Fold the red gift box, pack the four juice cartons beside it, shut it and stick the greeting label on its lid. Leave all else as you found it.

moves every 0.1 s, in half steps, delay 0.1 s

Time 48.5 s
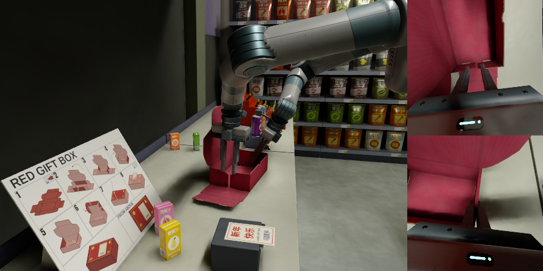C515 R552616565457588521544500590008e617523619 L523608513497600502590504456032e529501438

hold
hold
L502488492
L506456495499496497500
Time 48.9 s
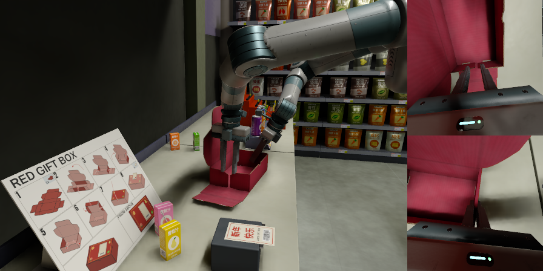C515 R552616565457588521544500590008e617523619 L523608513497600502590504456032e529501438

L523448513499474497500e495470509
L537452537501450498500e497478529
L553474552499432497500e502496549
L557486558499424496464e504508554
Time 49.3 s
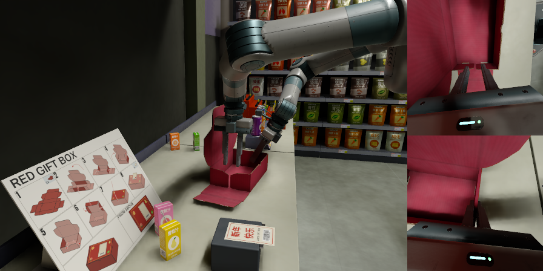C515 R552617565457588521543500590008e617523619 L527601516498600501596502472036e528497438

L559490560500422494500
L554492561502422492500
L546494567507424485500
L537496570512426481500
